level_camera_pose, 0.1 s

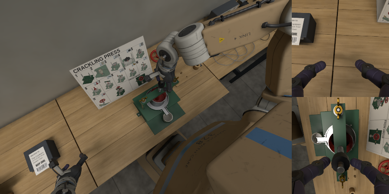R 77 551 260, 0 100 0, -48 0 88, 35, tips 0 -26 146, 0 25 146. L -300 655 -63, -31 87 39, 77 0 63, 52, tips 0 35 146, 0 -34 147. Base. Camera 855, 1 94 34, 100 -1 0
R519638315500600500452500588035t500500500i500500500 L425664234469587539577500563052t500500500i500500500 B500500500

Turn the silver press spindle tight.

R519638315500600500453500588030t500505500i500496500 L425664234469587539577500563053i500499500
